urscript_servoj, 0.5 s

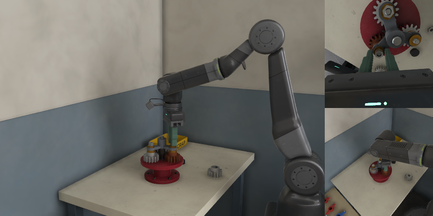R joints -1 25 84 0 71 144, 520 -59 954, 0 0 -100, 60 -80 0, 26. Torso joints 349. Base. Camera 103 1085 1347, 36 -91 -21, -93 -37 -1
servoj([-0.0139, 0.4277, 1.4701, -0.0008, 1.2415, 2.5133])
rq_move(195)
set_torso([0.349])
set_base([0.000, 0.000, 0.0000])

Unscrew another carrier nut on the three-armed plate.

servoj([-0.0137, 0.4298, 1.4684, -0.0006, 1.2413, 2.5132])
rq_move(255)
